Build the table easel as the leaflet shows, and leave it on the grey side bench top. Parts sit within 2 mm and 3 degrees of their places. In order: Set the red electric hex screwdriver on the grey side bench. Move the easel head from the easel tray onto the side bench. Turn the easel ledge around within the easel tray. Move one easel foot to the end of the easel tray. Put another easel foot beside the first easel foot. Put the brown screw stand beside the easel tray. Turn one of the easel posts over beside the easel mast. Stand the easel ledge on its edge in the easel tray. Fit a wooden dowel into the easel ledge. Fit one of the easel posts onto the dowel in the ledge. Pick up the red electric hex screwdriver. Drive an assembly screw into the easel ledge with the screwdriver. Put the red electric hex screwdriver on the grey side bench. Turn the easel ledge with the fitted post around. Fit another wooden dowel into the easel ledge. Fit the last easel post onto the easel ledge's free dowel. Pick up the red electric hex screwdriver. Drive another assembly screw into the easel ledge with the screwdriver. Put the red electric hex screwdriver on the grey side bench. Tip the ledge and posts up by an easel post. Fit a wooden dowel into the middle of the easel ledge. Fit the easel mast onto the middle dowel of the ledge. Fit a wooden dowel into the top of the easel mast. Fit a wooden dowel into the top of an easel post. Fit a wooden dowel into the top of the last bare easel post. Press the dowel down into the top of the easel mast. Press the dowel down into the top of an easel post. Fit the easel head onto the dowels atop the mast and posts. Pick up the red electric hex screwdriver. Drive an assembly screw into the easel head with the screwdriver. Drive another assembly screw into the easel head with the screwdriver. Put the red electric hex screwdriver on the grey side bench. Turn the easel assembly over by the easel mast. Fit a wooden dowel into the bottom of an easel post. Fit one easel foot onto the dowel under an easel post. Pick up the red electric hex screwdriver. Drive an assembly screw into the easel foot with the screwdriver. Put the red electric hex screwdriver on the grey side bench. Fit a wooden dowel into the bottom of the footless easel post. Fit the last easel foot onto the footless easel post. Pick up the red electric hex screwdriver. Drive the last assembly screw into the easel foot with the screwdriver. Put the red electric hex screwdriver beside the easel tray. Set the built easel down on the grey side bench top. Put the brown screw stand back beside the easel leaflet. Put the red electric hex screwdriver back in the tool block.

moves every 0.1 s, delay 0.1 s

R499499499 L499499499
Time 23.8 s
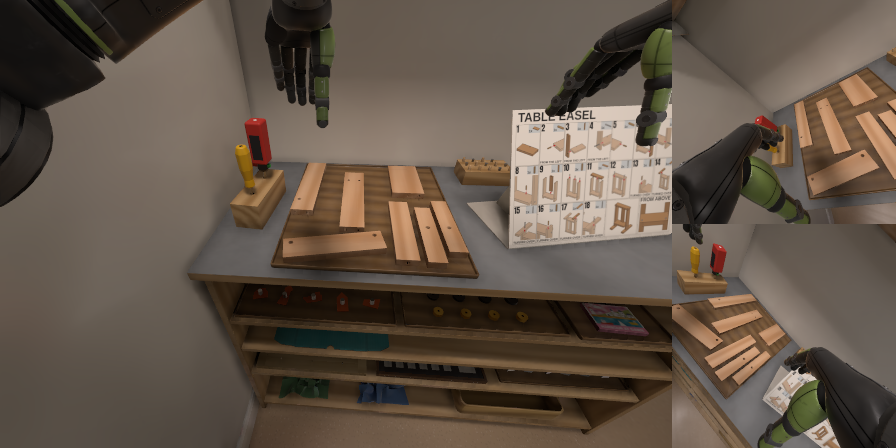C538 R580527335500600500478500598096t515488623i521606624m504606625r487607622l472604602e620532271 L491526352500600501521501402096t515512623i521394624m504394625r487393622l472396602e441511285 E487538

R499497499 L499498499
R499493499e500496500 L499494498e502495500
R499488498e501490499 L499488498e501489500
R499483498e501485499 L499483499e501483500
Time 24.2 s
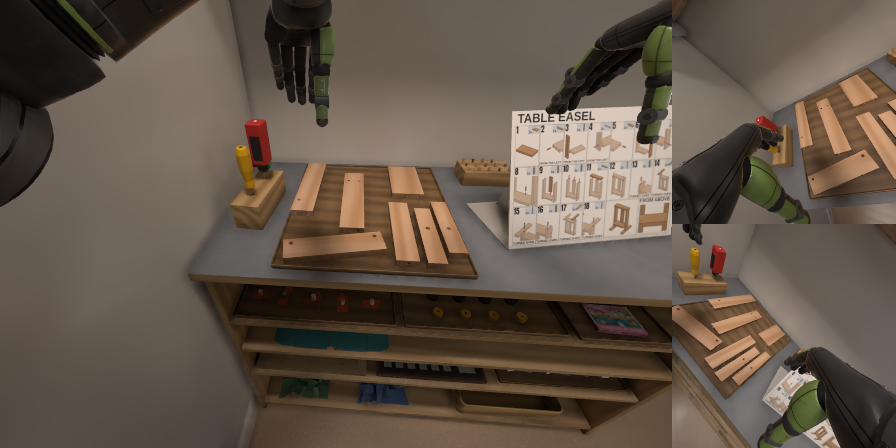C538 R580526335500600500478500598096t515488623i521606624m504606625r487607622l472604602e620531271 L491526351499600500521501402096t515512623i521394624m504394625r487393622l472396602e441511285 E487538

R499479499e501481500 L499479499e502480500
R499475499e500478500 L499475499e504478499
R499473499e499477501 L499474498e505478499
R499476498e500480500 L499477498e503480500
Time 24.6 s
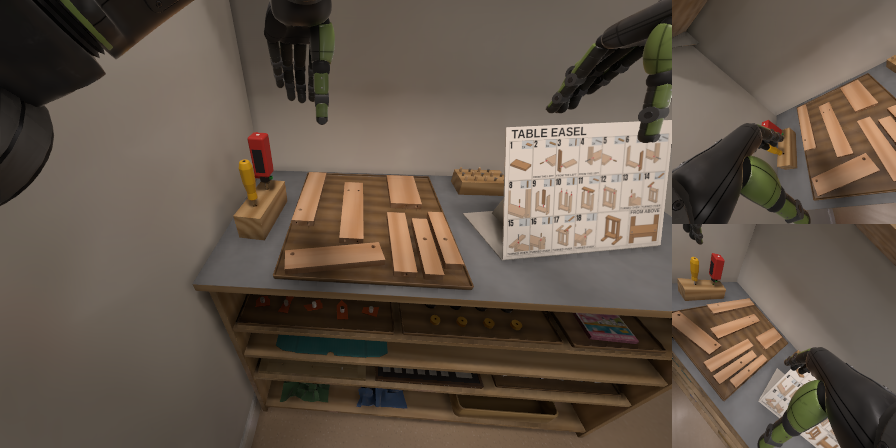C538 R580525335500600500478500598096t515488623i521606624m504606625r487607622l472604602e619531271 L491525351499600500521500402096t515512623i521394624m504394625r487393622l472396602e442511284 E487538

R499479498e501481500 L499478498e502480500
R499479499e501481500 L499479499e502480500
R499478499e500480500 L499478499e502479500
R499477499e500480500 L499478498e502479500
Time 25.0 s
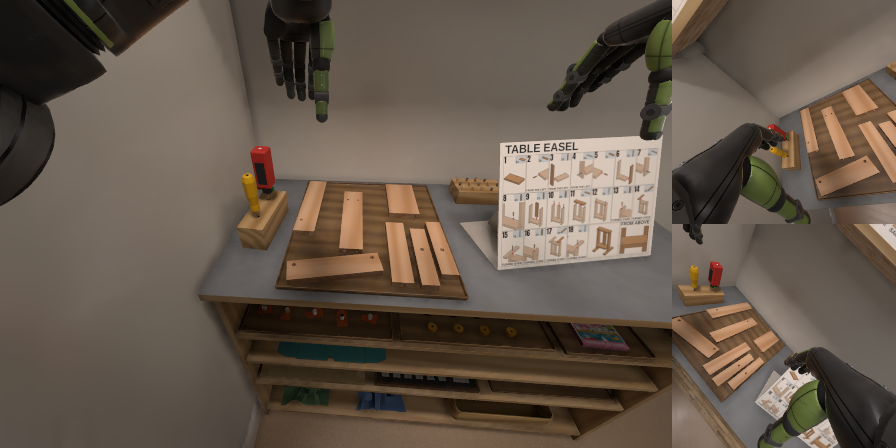C538 R580525335500600500478500598096t515488623i521606624m504606625r487607622l472604602e619531271 L491524352500600500521500402096t515512623i521394624m504394625r487393622l472396602e442511284 E487538

R499479498e501481499 L499479498e501480500
R499479498e501481499 L499479498e502480500
R499479498e501481500 L499479499e501480500
R499477499e500480500 L499477499e502479500
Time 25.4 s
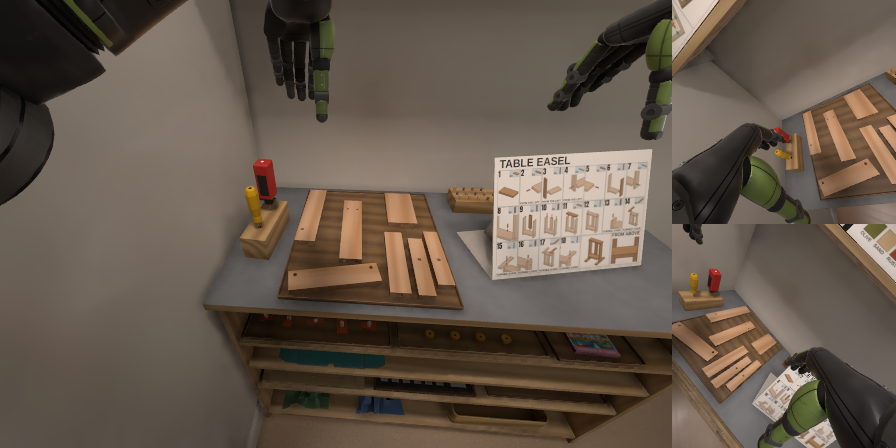C538 R580525335500600500478500598096t515488623i521606624m504606625r487607622l472604602e619531271 L491524351500600500521501402096t515512623i521394624m504394625r487393622l472396602e442510284 E487538

R499477499e500480500 L499478498e502479500
R499478498e500480500 L499479498e502480500
R499480498e501482499 L499480498e501480500
R499479498e501481499 L499479498e501480500
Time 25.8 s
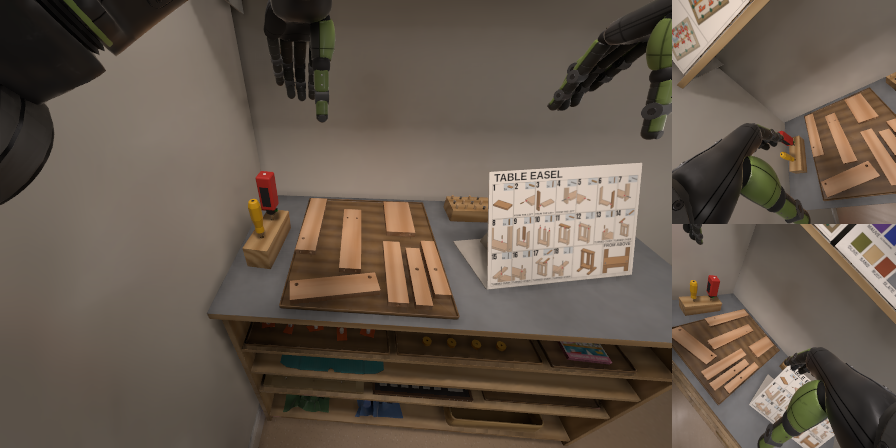C538 R580525335500600500478500598096t515488623i521606624m504606625r487607622l472604602e619531271 L491525351500600500521500402096t515512623i521394624m504394625r487393622l472396602e442510284 E487538

R499478499e501480500 L499478498e502480500
R499479499e500481500 L499479498e502480501
R499480498e501482500 L499480498e501480501
R499482498e502483499 L499483499e499481502
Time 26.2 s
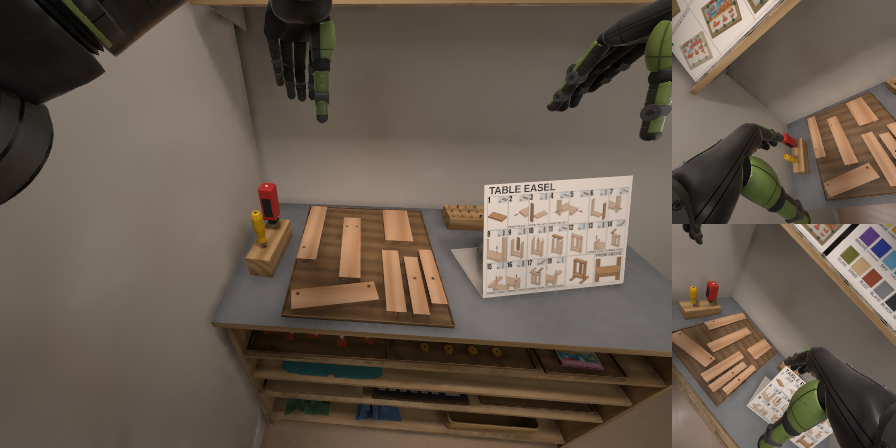C538 R580525335500600500478500598096t515488623i521606624m504606625r487607622l472604602e619531271 L491525351500600500521501402096t515512623i521394624m504394625r487393622l472396602e442511284 E487538

R499488498e502488499 L499488499e499486502
R499494498e501495499 L499494498
hold
hold
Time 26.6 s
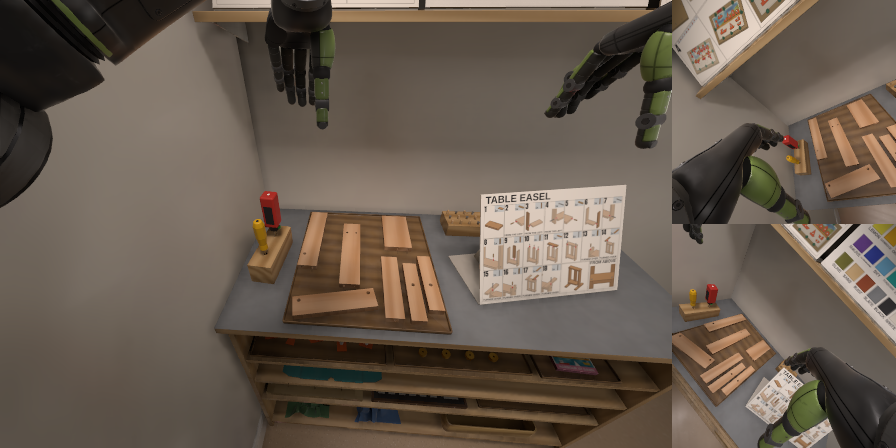C538 R580527335500600500478500598096t515488623i521606624m504606625r487607622l472604602e620532270 L491526351500600500521500402096t515512623i521394624m504394625r487393622l472396602e441511284 E487538

R499497498
hold
hold
R496502503501499499500 L502495495500502500500
R492508510502497497500 L508489488500506500500e502490492
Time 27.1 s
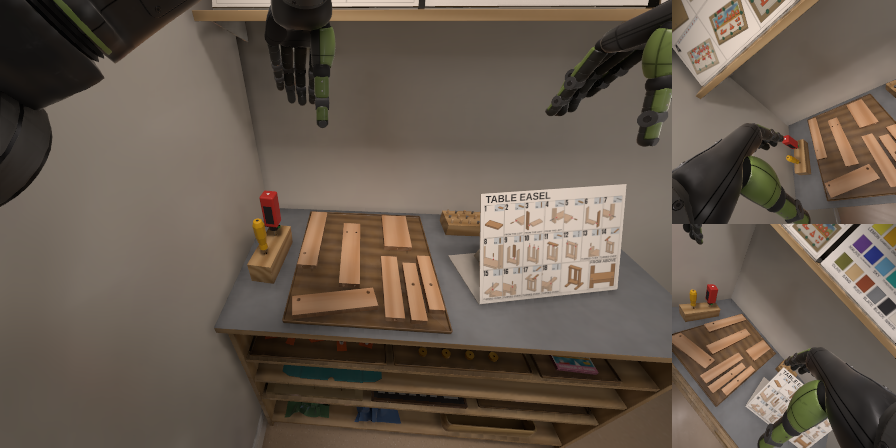C538 R580527335500600500478500598096t515488623i521606624m504606625r487607622l472604602e620532271 L491526351499600500521500402096t515512623i521394624m504394625r487393622l472396602e441511284 E487538

R485514517503495496500 L514482480500510500500e503481486
R479520522505493494500 L519476473501513500500e505476481
R473524526506491493500 L523473468500516500500e508475477
R468525528507490493500 L525470466500517499500e511479479
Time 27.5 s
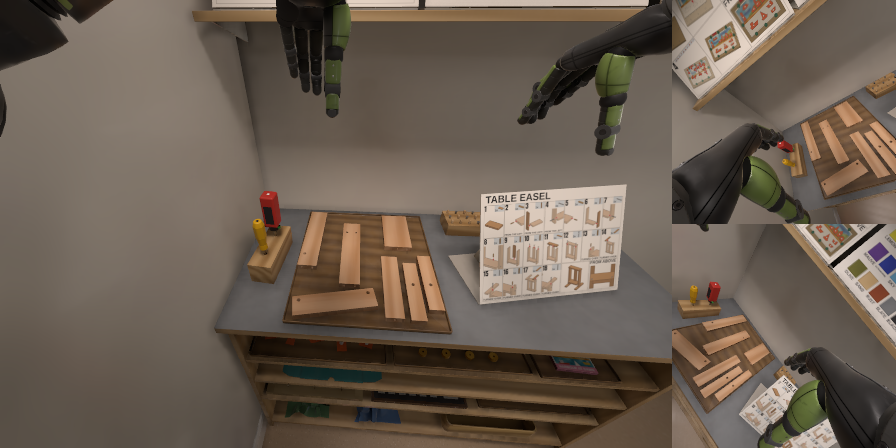C538 R573535344508600506469497595096t515488623i521606624m504606625r487607622l472604602e618532274 L499518342499600501504501400096t515512623i521394624m504394625r487393622l472396602e442501276 E487538

R463525528507489493500 L524471467500516499500e512483482
R460526527507488493500 L521476472500514500500e513487485
R459525525507488493500 L516481478500511500500e512491489
R459525523506489494500 L511485483500508499500
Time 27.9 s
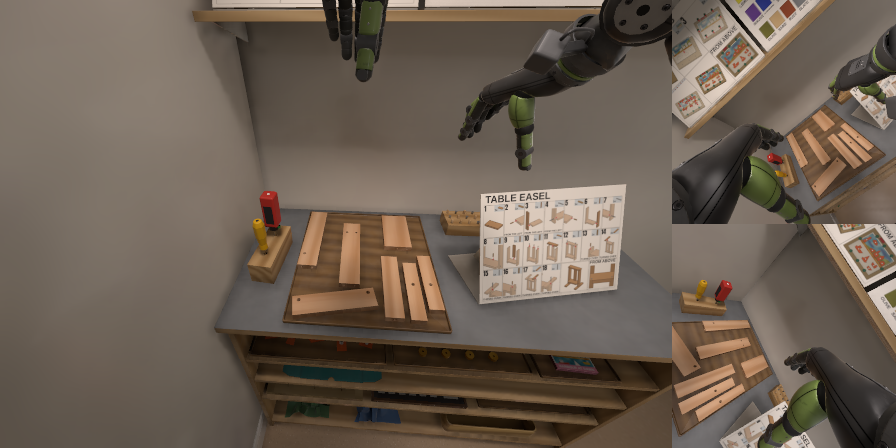C538 R558546357517597517453493588096t515488623i521606624m504606625r487607622l472604602e613529282 L509507329499600501482501402096t515512623i521394624m504394625r487393622l472396602e447495270 E487538

R457525522506490493500 L507490488500506499500
R456525522506490493500 L503494492500504500500
R457525521505490492500 L501496495e505498496
R458526521505491491500
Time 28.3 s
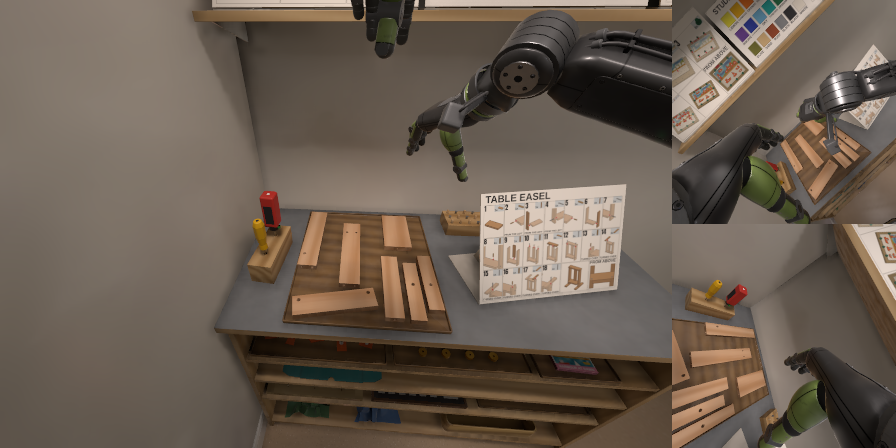C538 R540558368524593527439492579096t515488623i521606624m504606625r487607622l472604602e603526293 L512504325500600501474501404096t515512623i521394624m504394625r487393622l472396602e448494268 E487538

R458526521506492490500e465493527
R457526522507493489500e460494527
R457525522507493488500e456498527
R457525521507493487500e452501527
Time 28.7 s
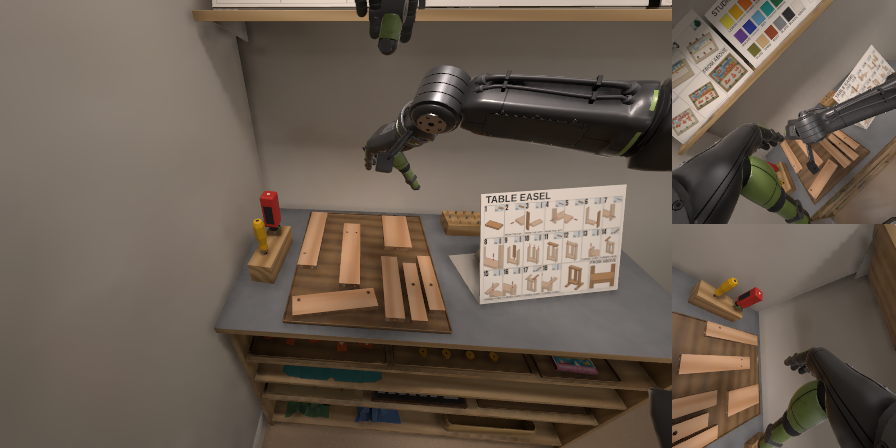C538 R523570379535586538430497571096t515488623i521606624m504606625r487607622l472604602e586524305 L512503325500600501474500404096t515512623i521394624m504394625r487393622l472396602e449494267 E487538

R459521519507494487500 L499499498
R464517516506496489500
R472513512505497491500
R479508508504497493500
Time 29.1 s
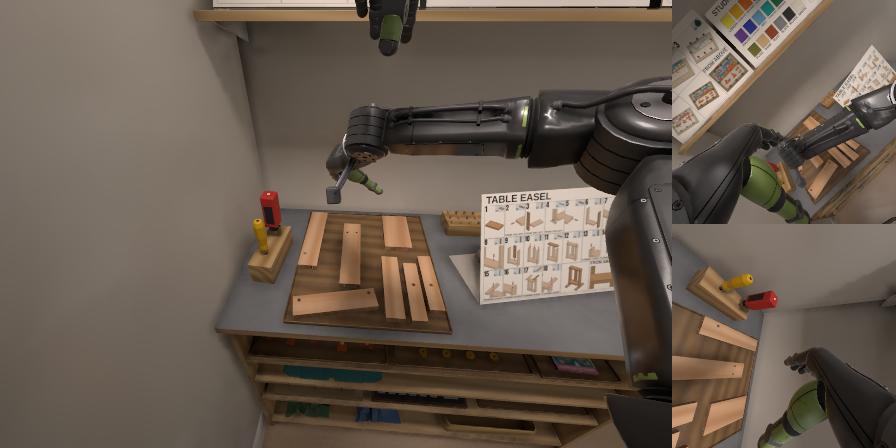C538 R507579387546575547424505565096t515488623i521606624m504606625r487607622l472604602e568526313 L513504325500600501474501403096t515512623i521394624m504394625r487393622l472396602e449494267 E487538

R486504505503498496500
R491502502502499498500
R496500500501499499500
hold
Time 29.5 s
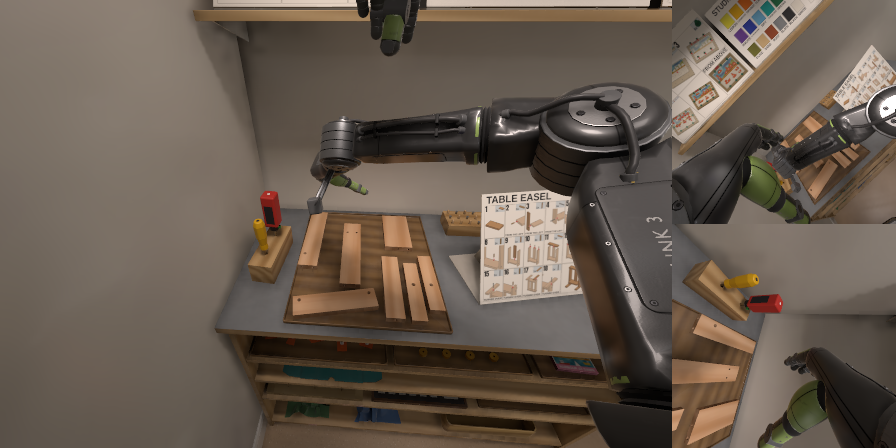C538 R502581390549571551423507564096t515488623i521606624m504606625r487607622l472604602e563527315 L513504325500600501474501403096t515512623i521394624m504394625r487393622l472396602e449494267 E487538

R499499499
hold
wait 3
R498497497 L498498497
hold
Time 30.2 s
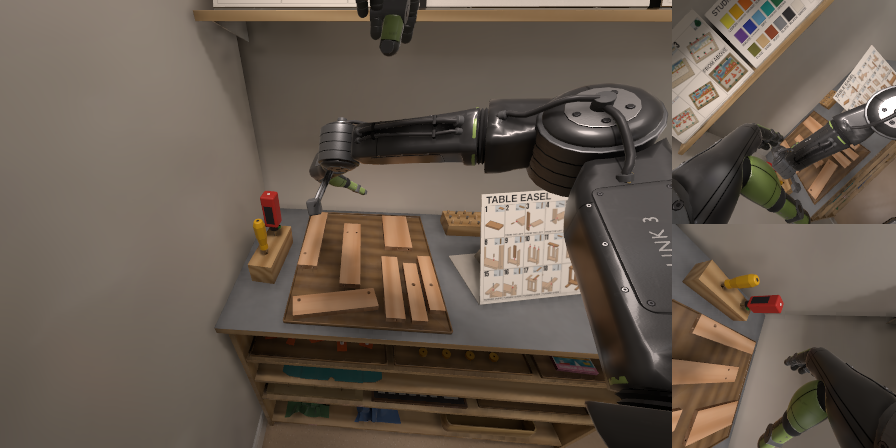C538 R502581390549571551423507563096t515488623i521606624m504606625r487607622l472604602e563527315 L513504325500600501474500403096t515512623i521394624m504394625r487393622l472396602e449494267 E487538

L498498497
hold
hold
hold
B501496505
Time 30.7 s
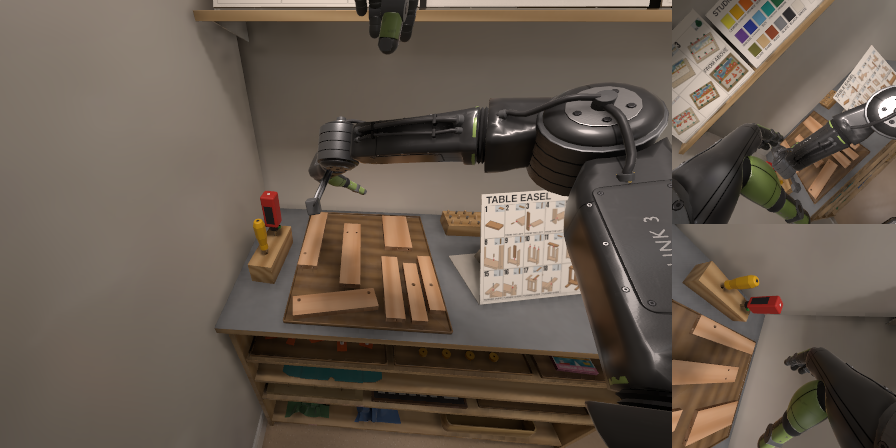C538 R502581390549571551423507563096t515488623i521606624m504606625r487607622l472604602e563527315 L512503325500600501474501403096t515512623i521394624m504394625r487393622l472396602e449493267 E487538

B502488515
B503478527
B505469539
B508461549
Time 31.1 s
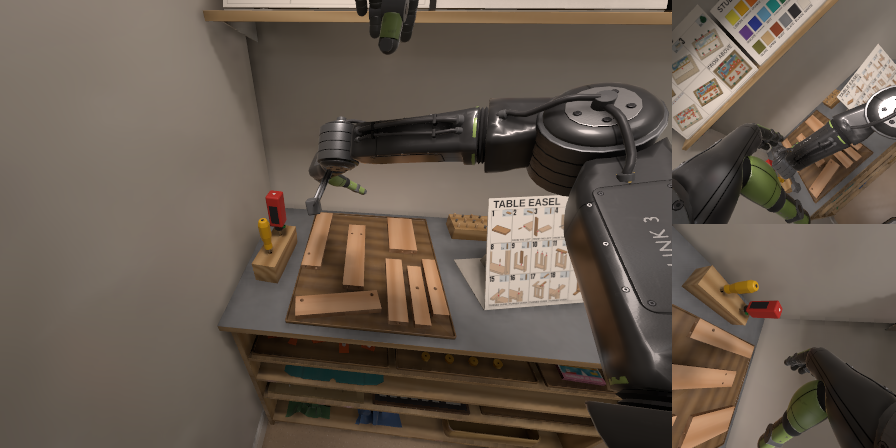C538 R502581390549571551423508563096t515488623i521606624m504606625r487607622l472604602e565527317 L512503325500600501474501404096t515512623i521394624m504394625r487393622l472396602e452494268 E487538

B509454557
B510449563
B511447567
B512445569
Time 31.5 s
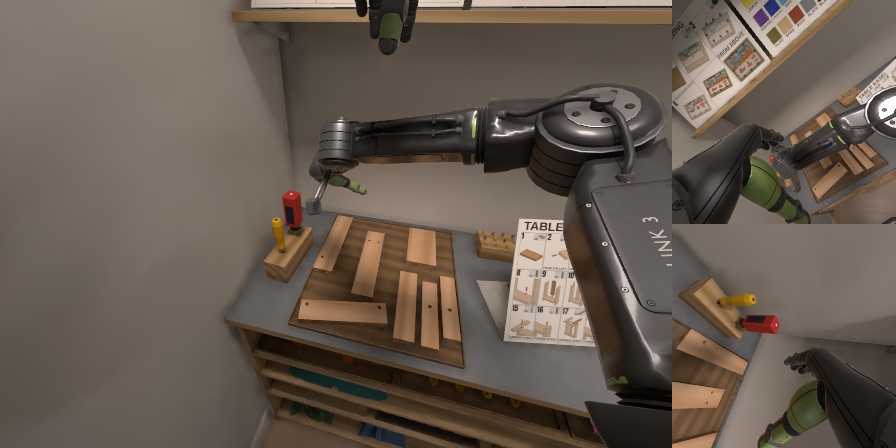C538 R502581390549571551423507563096t515488623i521606624m504606625r487607622l472604602e563527318 L512504325500600501474501403096t515512623i521394624m504394625r487393622l472396602e450494267 E487538

L498499498 B512446568
B511448565
B509453559
B508459552
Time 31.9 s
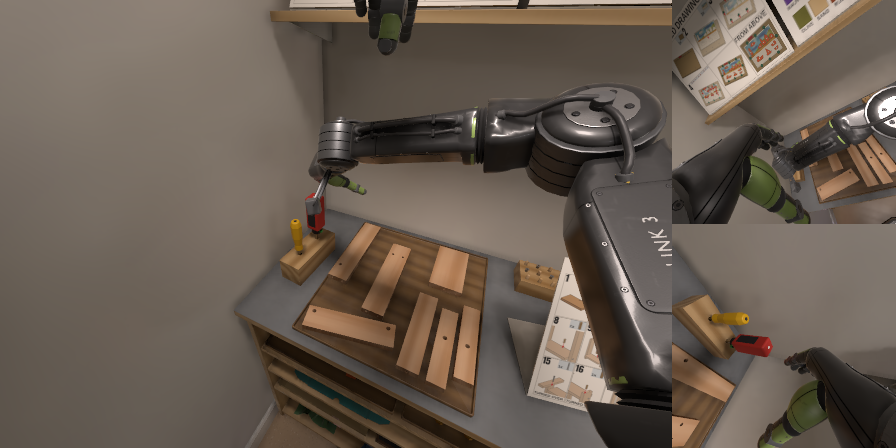C538 R501581390549571551423507563096t515488623i521606624m504606625r487607622l472604602e562527317 L512504325500600501474500403096t515512623i521394624m504394625r487393622l472396602e449493267 E487538

B507466543
B505474532
B502484520
hold
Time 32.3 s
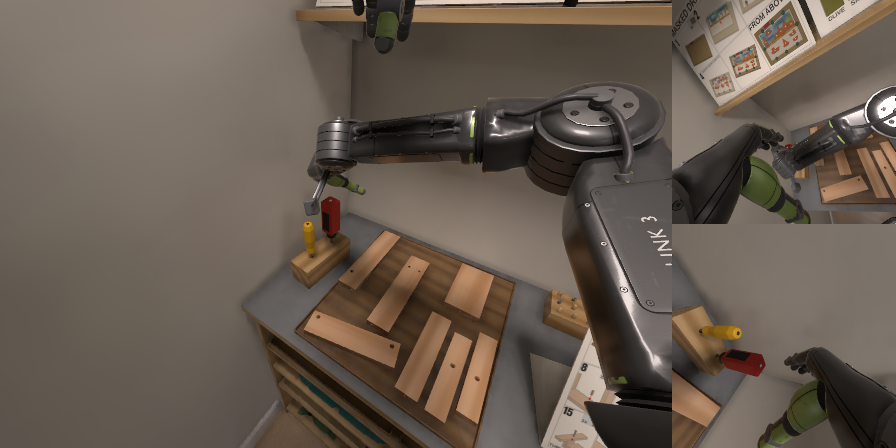C538 R501581389549571551423507563096t515488623i521606624m504606625r487607622l472604602e561526315 L512504324500600501474500403096t515512623i521394624m504394625r487393622l472396602e447493266 E487538

hold
hold
hold
hold
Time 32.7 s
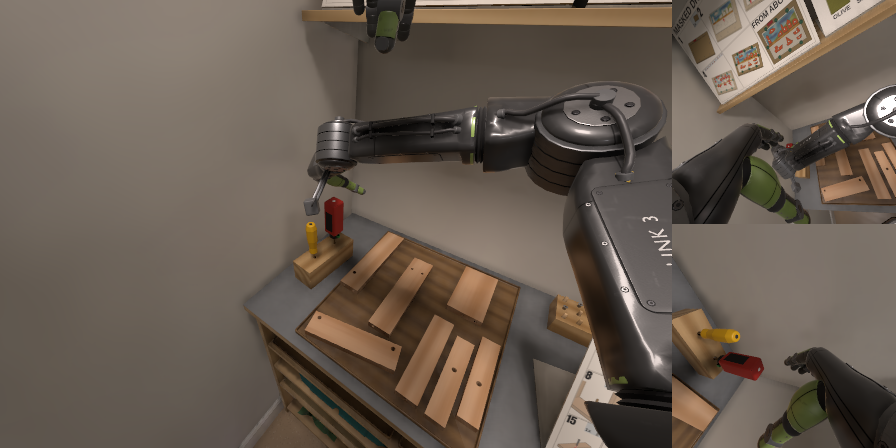C538 R501580390549571551423507563096t515488623i521606624m504606625r487607622l472604602e563527315 L512503324500600501474501403096t515512623i521394624m504394625r487393622l472396602e449493267 E487538

hold
hold
hold
hold
